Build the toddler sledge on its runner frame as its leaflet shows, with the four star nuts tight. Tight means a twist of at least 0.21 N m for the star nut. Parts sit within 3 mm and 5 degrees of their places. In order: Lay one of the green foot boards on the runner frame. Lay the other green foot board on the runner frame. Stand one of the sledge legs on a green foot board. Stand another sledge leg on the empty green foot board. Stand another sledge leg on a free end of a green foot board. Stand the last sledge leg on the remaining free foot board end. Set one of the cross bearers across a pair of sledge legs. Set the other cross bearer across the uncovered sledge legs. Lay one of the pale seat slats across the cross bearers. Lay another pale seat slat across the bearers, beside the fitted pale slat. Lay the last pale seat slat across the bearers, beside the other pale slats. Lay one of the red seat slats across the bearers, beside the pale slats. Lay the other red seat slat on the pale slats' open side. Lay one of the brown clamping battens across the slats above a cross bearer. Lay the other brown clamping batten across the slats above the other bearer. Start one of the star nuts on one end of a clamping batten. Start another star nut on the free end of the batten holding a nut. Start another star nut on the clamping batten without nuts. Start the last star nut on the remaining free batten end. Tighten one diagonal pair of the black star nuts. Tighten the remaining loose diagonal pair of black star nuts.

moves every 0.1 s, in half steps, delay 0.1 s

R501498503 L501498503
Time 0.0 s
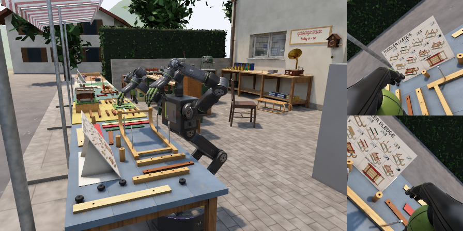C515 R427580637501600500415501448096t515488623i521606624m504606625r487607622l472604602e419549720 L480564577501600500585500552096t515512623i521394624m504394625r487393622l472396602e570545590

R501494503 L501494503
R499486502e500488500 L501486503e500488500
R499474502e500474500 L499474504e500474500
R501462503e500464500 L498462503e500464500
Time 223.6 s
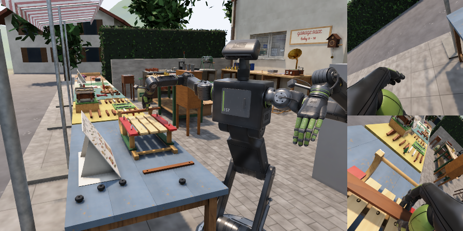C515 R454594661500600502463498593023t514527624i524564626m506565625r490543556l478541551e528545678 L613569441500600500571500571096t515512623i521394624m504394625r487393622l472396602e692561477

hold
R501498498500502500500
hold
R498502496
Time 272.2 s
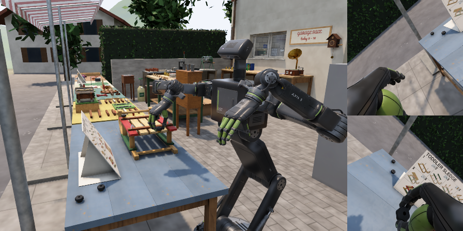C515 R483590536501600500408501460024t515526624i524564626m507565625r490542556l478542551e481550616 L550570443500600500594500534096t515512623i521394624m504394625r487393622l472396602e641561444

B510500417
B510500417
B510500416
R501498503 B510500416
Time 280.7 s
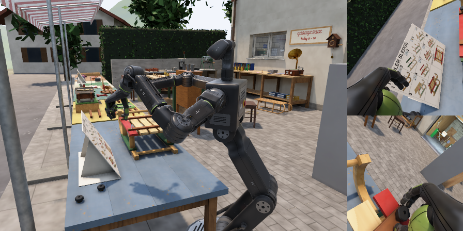C515 R473603666500600500572500570043t515517624i524575626m506575625r490541558l478540554e528543664 L439568506501600501590500457051t515486624i523421626m506419625r490460566l479461560e507565456

R505482503i500499500l500500503e498480492 L436500415499486502500t500493499i500506499m500505499l500500499
R503462502r500500502l500500502e499470487 L435504417499486502500t501480496i499513498m500512497r500499498l500500498
R504436501r500500502e503452485 L436514415499484502500t500494500i500503500m500503500r499500500l501500500e530376486
R508412503500498500500r500500502e507440483 L439522414498482503500t500508501i501494501m500496501r500501501l500500501e511402502
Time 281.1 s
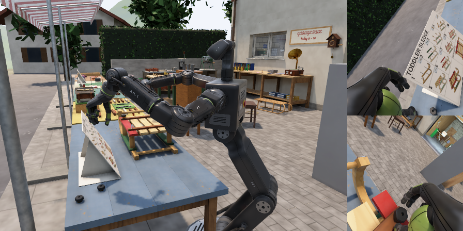C515 R473599667500600500572500570042t515518624i524575625m506575625r490540563l478540557e528538663 L424570488502600501594499466032t515475623i523429624m506427624r490459565l479461558e509554454

R514396504500492500500r500500502l501500501e517434489 L442544428498486503500
R519398508500486500500e523432494 L445560438498488503500
R527412513500478500500l500499501e538436508 L455578449501490503500i500499500
R535430516500470500500e547446524 L466588461501494503500
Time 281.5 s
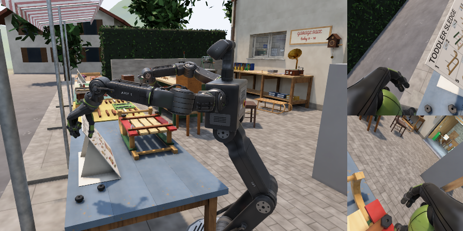C515 R475579667500600500568500574042t515518624i524575625m506575625r490540565l479540559e532524662 L411580471502600500597498477044t515482624i524424625m506424625r490460566l478461559e508539456

R541456517500464500500e552460534 L478598471499496502500
R543476519500462500500 L487602484498496503500
R545490520500462500500 L494608494
R543496519500464500500 L500608500
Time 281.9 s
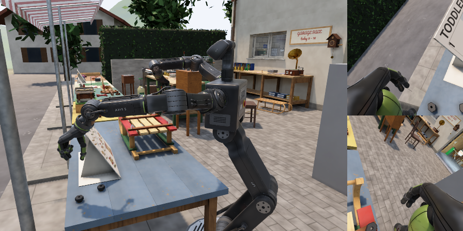C515 R482569671500600500547500588042t515518624i524575625m506575625r490540566l478539560e544514669 L405601464502600500598499481045t515483624i524424625m506424625r490460566l478461559e503542459

R540500519501464498500 L502604504
R540498519501462498500 L501596506
R543498519500462500500 L502574504
R543498519500464500500 L505548503
